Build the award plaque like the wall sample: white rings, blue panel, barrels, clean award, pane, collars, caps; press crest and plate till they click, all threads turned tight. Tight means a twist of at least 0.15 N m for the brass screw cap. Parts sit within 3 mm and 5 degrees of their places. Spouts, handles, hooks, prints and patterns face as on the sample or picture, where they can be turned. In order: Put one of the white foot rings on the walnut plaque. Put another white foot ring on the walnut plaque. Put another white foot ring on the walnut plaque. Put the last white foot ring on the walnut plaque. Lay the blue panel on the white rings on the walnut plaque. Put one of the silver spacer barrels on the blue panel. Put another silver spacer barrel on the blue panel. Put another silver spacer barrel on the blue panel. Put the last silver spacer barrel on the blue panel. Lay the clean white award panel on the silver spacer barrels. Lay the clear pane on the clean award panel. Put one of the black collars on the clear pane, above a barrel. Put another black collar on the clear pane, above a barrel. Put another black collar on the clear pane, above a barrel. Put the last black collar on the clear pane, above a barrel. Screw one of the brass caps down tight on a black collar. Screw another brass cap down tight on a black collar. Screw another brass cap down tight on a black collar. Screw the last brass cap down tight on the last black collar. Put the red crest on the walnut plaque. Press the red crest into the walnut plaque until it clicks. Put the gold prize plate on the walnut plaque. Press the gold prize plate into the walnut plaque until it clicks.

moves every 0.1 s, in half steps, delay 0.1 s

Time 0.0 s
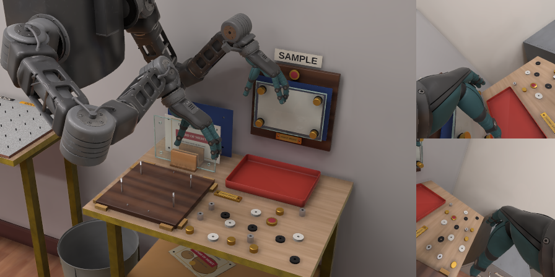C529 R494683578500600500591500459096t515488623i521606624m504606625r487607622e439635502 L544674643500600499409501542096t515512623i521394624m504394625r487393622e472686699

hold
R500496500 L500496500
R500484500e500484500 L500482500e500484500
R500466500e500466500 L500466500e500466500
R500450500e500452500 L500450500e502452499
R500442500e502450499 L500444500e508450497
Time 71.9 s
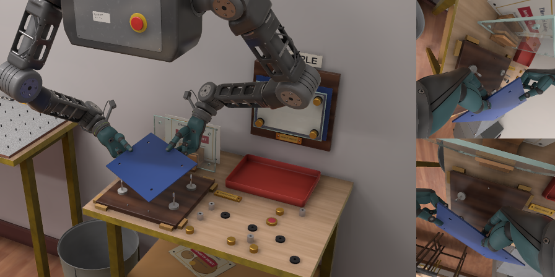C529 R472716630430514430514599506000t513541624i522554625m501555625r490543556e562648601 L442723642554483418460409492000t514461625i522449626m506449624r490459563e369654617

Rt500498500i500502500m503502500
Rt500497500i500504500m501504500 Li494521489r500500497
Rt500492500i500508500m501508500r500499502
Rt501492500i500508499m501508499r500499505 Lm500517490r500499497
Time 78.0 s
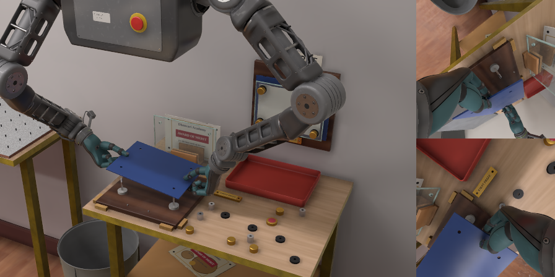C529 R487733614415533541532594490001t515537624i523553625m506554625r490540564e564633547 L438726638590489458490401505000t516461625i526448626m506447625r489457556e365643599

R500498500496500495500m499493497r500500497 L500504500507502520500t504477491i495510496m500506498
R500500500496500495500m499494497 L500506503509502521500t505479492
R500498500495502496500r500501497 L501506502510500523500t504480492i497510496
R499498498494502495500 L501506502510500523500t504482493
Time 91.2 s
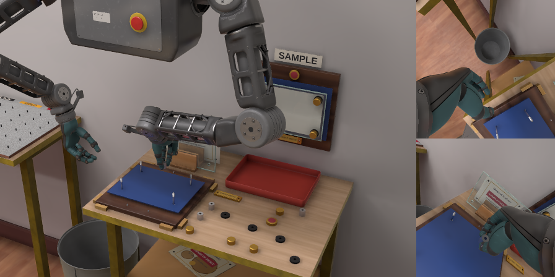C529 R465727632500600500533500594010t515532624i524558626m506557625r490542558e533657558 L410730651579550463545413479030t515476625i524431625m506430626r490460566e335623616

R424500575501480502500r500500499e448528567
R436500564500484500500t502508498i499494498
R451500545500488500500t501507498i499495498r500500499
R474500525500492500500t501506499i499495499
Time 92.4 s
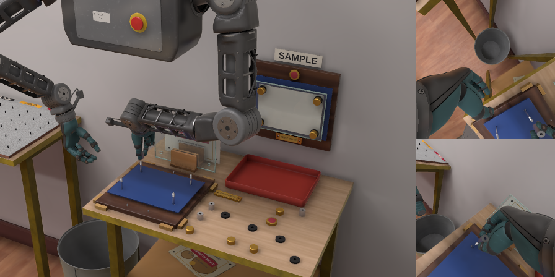C529 R447730649496600501518500598011t516532625i524558626m506557625r490542558e520663574 L410730651579550463545413479030t515476625i524431625m506430626r490460566e335623616

R500516503501500504500
R498516501
R502524499500500500500
R500532500
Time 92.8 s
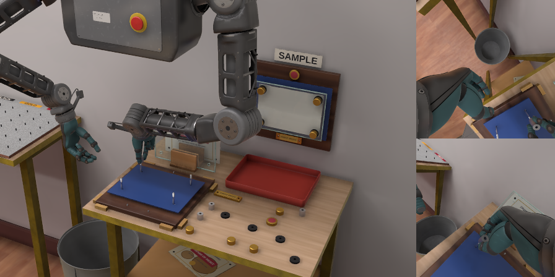C529 R447734649493600501518500598011t516532625i524558626m506557625r490542558e520663574 L410730651579550463545413479030t515476625i524431625m506430626r490460566e335623616

R500538500
R500540500e494502515
R500534500
R501522502
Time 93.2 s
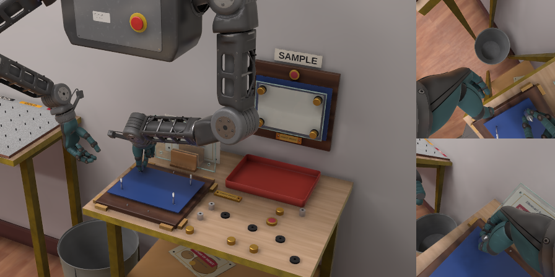C529 R447741649494600501518500598011t516532625i524558626m506557625r490542558e519664576 L410730650579550463545413479030t515476625i524431625m506430626r490460566e335623616

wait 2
Rt501508498i499495498m500499500
Rt501507498
hold
Rt500504499i500497499
Rt500499500i500499500m500500499
Rt500498500i500502500m500502500
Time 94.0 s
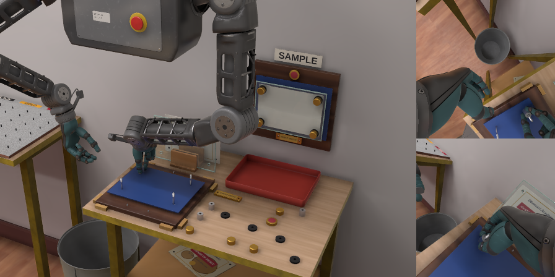C529 R447743649494600501518500598010t516532624i524558626m506557625r490542558e518664577 L410730651579550463545413479030t515476625i524431625m506430626r490460566e335623616

Rt500496500i500504500m500505500
Rt500494500i500510500m500508501r500499502
Rt500493500i500508500r500499505
Ri499504500m500505501r500499505
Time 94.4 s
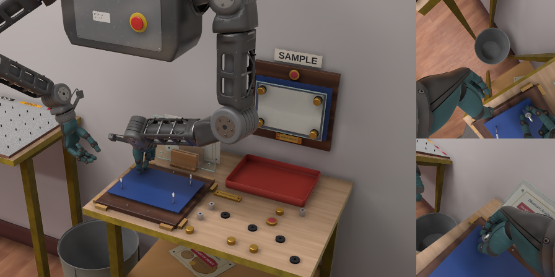C529 R447743649494600501518500598019t515528624i524563626m506562625r490542559e518664577 L410730651579550463545413479030t515476625i524431625m506430626r490460566e335623616

Rt500499500r500499505
Rt500503500m500503501
Rm500503501
R500494500r500500501
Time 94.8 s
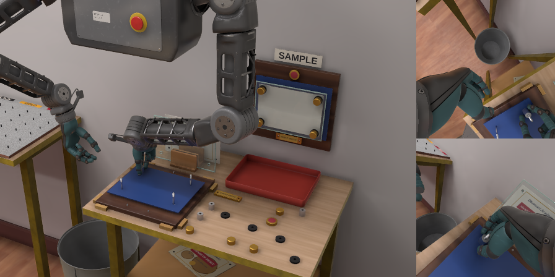C529 R447743649494600501518500598027t515525625i523567626m506565625r490540565e518664577 L410730651579550463545413479030t515476625i524431625m506430626r490460566e335623616

R500486500m500503500
R500478500m500501500
R500472500m500499500
R504464495500502500500t500499500m500499500
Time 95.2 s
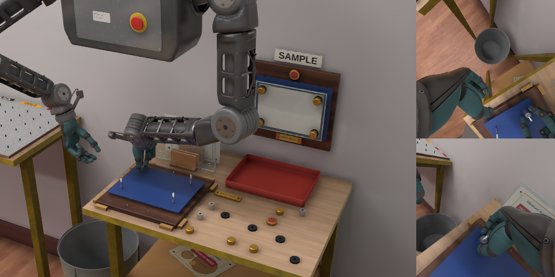C529 R447740649494600501518500598026t515527625i523567626m506568626r490540566e519664576 L410730651579550463545413479030t515476625i524431625m506430626r490460566e335623616

R513452485500506500500
R532450466499514498500
R554460439499524498500e536484442
R571476418499532498500e542476430
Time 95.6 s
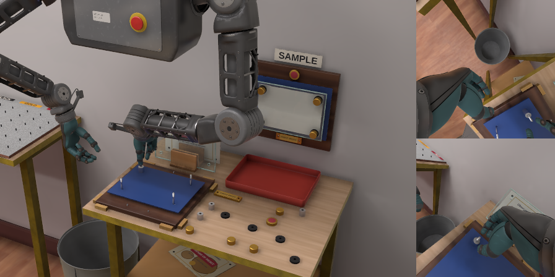C529 R450732646494600501522500598026t515526625i523567626m506567626r490540566e522663571 L410730651579550463545413479030t515476625i524431625m506430626r490460566e335623616

R579490409499534496500e543470427
R579498409499534496500e539466430
R578500410498534497500e540462434
R578502410499534498500e539460440
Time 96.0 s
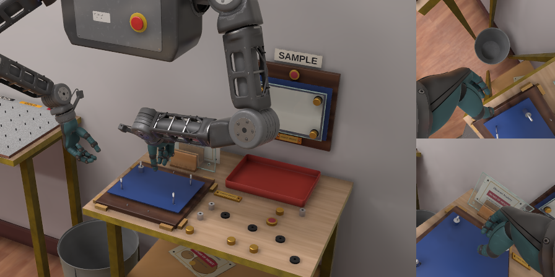C529 R465729629496600502543500590026t515526625i523567626m506567626r490540566e531657557 L410730650579550463545413479030t515476625i524431625m506430626r490460566e335623616

R578508410498534497500e537458446
R576520412498534497500e532462453
R574532416498534497500e525466461
R572546420498534497500e520472470
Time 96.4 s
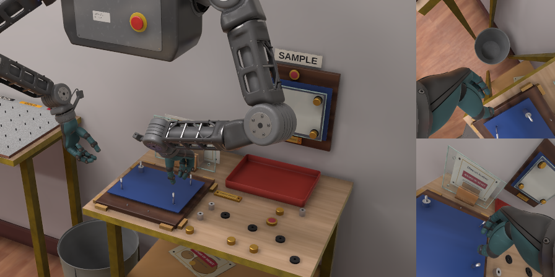C529 R480730611497600501563501577026t515526625i523567626m506567626r490540566e538649546 L410730651579550463545413479030t515476625i524431625m506430626r490460566e335622616

R567554423498534497500e513478477
R556552435499528498500
R539540452499520498500
R522522473499512498500
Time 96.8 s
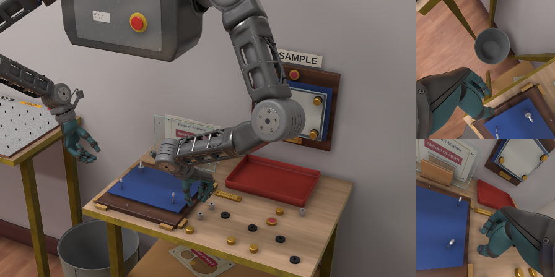C529 R494740596499600500579501561026t515526625i523567626m506567626r490540566e542644541 L410730651579550463545413479030t515476625i524431625m506430626r490460566e335623616

R510510490
hold
hold
hold
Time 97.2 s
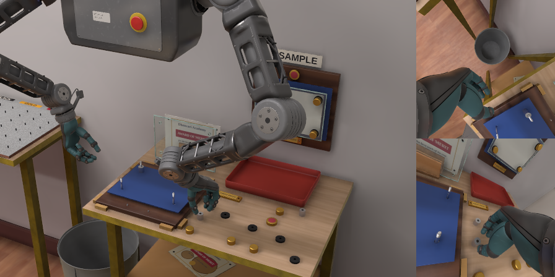C529 R497743593499600500582500557026t515526625i523567626m506567626r490540566e541643540 L410730651579550463545413479030t515476625i524431625m506430626r490460566e335623616

R495510504
R493520508
R493528508
R498528507t500506500i501494500m500494500
R500524503
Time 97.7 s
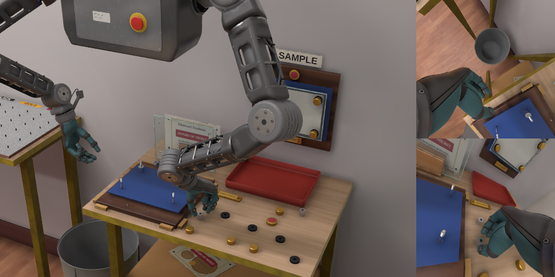C529 R496746594500600500582500557026t515526625i523567626m506567626r490540566e539645541 L410730651579550463545413479030t515476625i524431625m506430626r490460566e335623616

R498518501t500505500i500493500m500494500
R499510498t500505500i500493500m500494500
Rt499505500i500493500m500494500
Rt500502499i500497499m500499499
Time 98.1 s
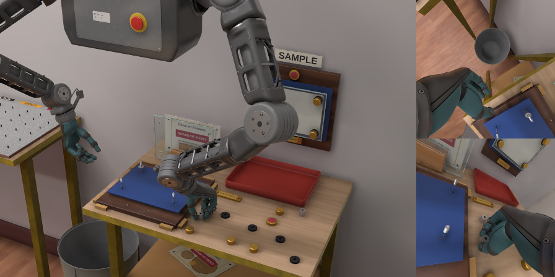C529 R496750594500600500582500557013t515532625i524559626m506560626r490540566e538647542 L410730651579550463545413479030t515476625i524431625m506430626r490460566e335623616

R500500500t500507497i499497498m500498498r500500499
Rt501511497i498496498m500497498r500500497
R500496500m500496498
R498488501m500495498r500500497
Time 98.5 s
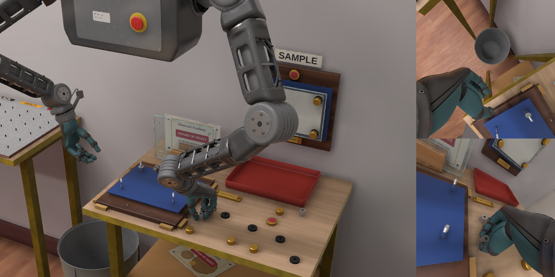C529 R496750594500600500582500557011t515532624i524558626m506559625r490540565e538647542 L410730651579550463545413479030t515476625i524431625m506430626r490460566e335623616

R491476504500496500500r500500497
R480464510500490500500
R463448518500482500500t502509497r500500497
R448432524500474500500e508496501
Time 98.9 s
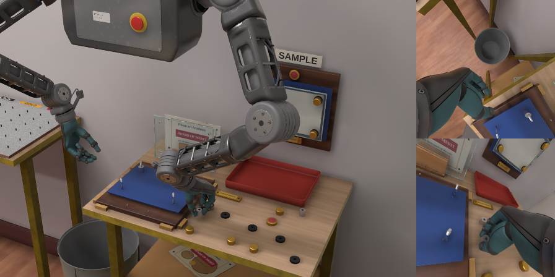C529 R494746595499600500580501559011t515533625i523558626m507559625r490540561e538646541 L410730651579550463545413479030t515476625i524431625m506430626r490460566e335623616

R434422533500470500500m499495498r500501497e505500504
R430422536500468500500
R421436538500466500500
R413454541501464502500r500501498
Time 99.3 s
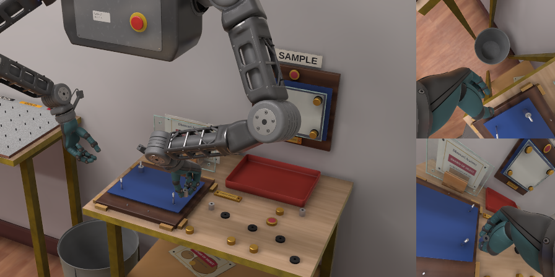C529 R483731601499600499568501574011t515533624i523558626m506559625r490541558e539646542 L410730651579550463545413479030t515476625i524431625m506430626r490460566e335623616

R404474546501466502500
R401488548500466500500e448538534
R398498548500468500500e444540543
R401504548500468500500e442536547
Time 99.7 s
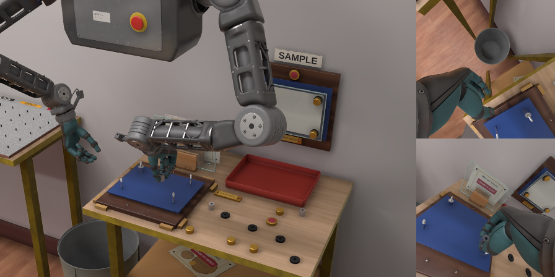C529 R464725609499600500548501588011t515533624i523558626m506559625r490542556e530651546 L410730651579550463545413479030t515476625i524431625m506430626r490460566e335623616

R400506547501468502500e441530545
R404508546500468503500e442526547
R418508538498474501500e452520542
R442506529500482500500
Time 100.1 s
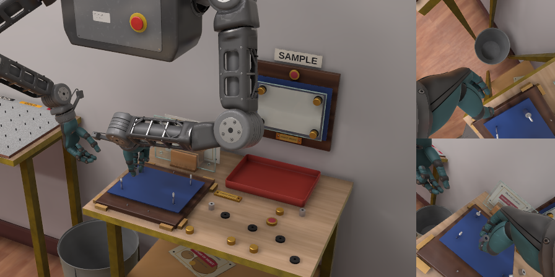C529 R444726618499600500527500596011t515533624i523558626m506559625r490542556e518658555 L410730650579550463545413479030t515476625i524431625m506430626r490460566e335623616

R467504516501488502500
R486502505
hold
hold
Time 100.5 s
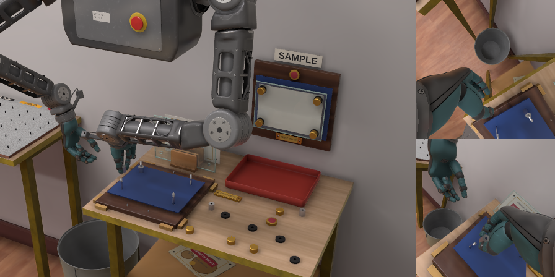C529 R436727622499600500518500598011t515533624i523558626m506559625r490542556e513660560 L410730651579550463545413479030t515476625i524431625m506430626r490460566e335623616

hold
R497512500502500499500
R493522500504500499500
R490526500
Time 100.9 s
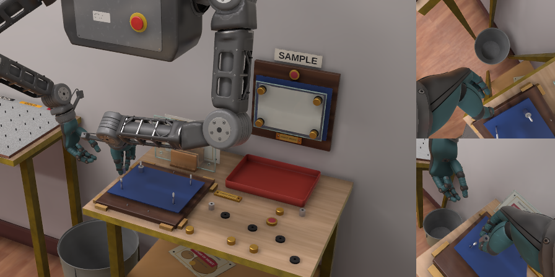C529 R435728622500600501518499598011t515533624i523558626m506559625r490542556e513660560 L410730651579550463545413479030t515476625i524431625m506430626r490460566e335623616

R493522500
R498518501
R501516502
R500522500
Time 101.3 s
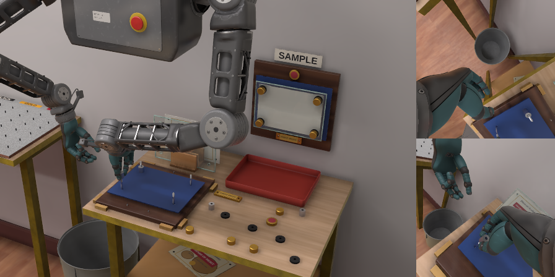C529 R434732622499600502518498598011t515533624i523558626m506559625r490542556e511660561 L410730651579550463545413479030t515476625i524431625m506430626r490460566e335623616

R500530500t500508498r500501500
R500540500
R500544500
R500534500
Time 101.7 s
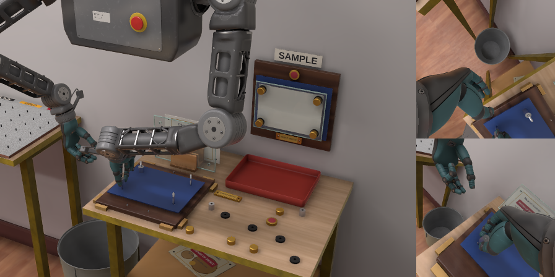C529 R434739623499600502518498598011t515533624i523558626m506559625r490543556e510660562 L410730651579550463545413479030t515476625i524431625m506430626r490460566e335623616

R500520500
R500508500
hold
hold
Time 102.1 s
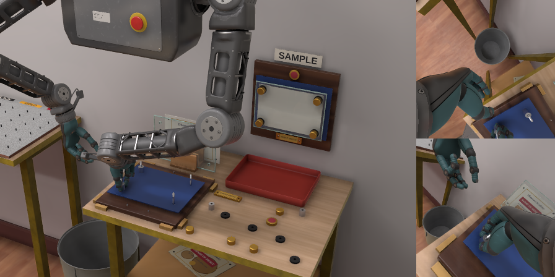C529 R434743623499600502518498598011t515533624i523558626m506559625r490543556e509661564 L410730651579550463545413479030t515476625i524431625m506430626r490460566e335623616

Rt501506499i500496499m500497499
Rt500502500i500499500m500499500
Rt500499500i500501500m500501500
Rt500497500i499503500m500503500
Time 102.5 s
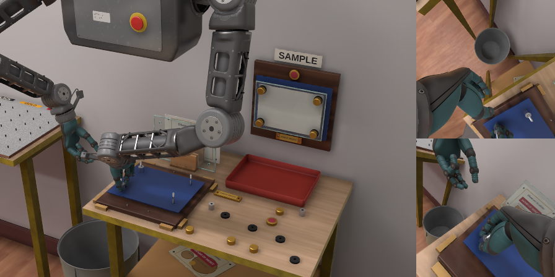C529 R434743623499600502518498598012t514532625i524558626m506560626r490543556e509661564 L410730651579550463545413479030t515476625i524431625m506430626r490460566e335623616

Rt500495500i500505500m500505500
R500500500502500499500t500493499i500509499m500506499r500498504
Rt501493500i500506500m500504500r500499505
Rt501495500i500503500m500502500r500499505
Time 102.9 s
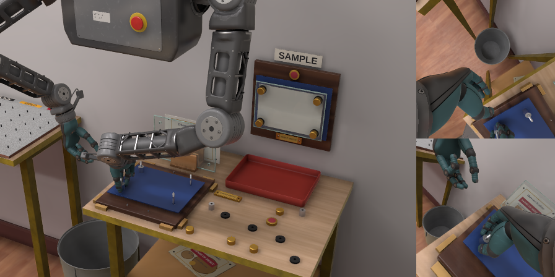C529 R434743623500600502518498598024t514526624i524565625m506566625r490542558e509661564 L410730651579550463545413479030t515476625i524431625m506430626r490460566e335623616

Rt500501500r500499506
Rt500503500
R500498500r500499504
R500490500
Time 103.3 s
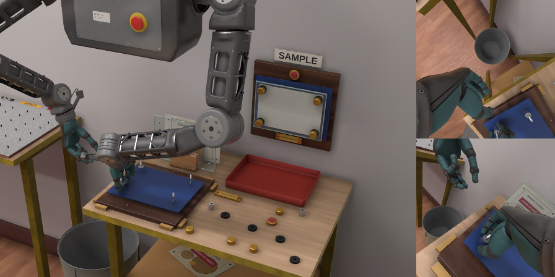C529 R434743623500600503518497598026t515526624i524567626m506567625r490541565e509661564 L410730651579550463545413479030t515476625i524431625m506430626r490460566e335623616

R500482500
R500474500
R502472499t500499500i500501500m500501500e512500496
R513462497500504500500
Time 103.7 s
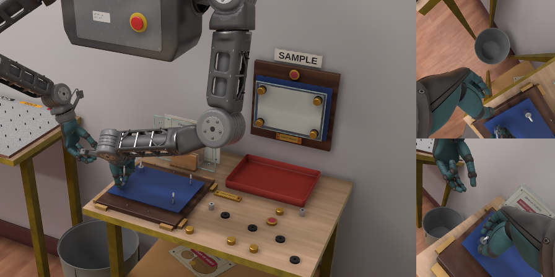C529 R434739623500600503518498598025t515527624i524567626m506567625r490540566e509661563 L410730651579550463545413479030t515476625i524431625m506430626r490460566e335623616

R531458494500508500500
R562466485498520501500
R593480477497528500500
R611490473499534498500
